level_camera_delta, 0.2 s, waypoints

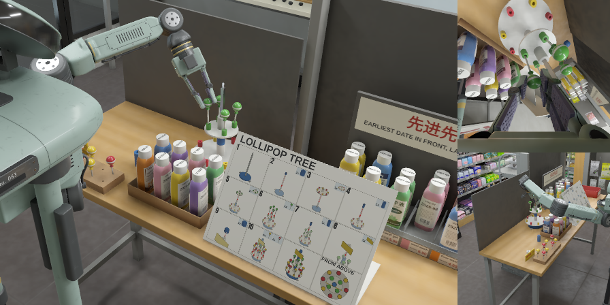R -36 706 1337, 46 80 -38, 87 -33 36, 24. Base. Camera 946, 2 55 83, 100 -4 0

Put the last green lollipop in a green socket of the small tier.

R500510500499500500491 B500500500
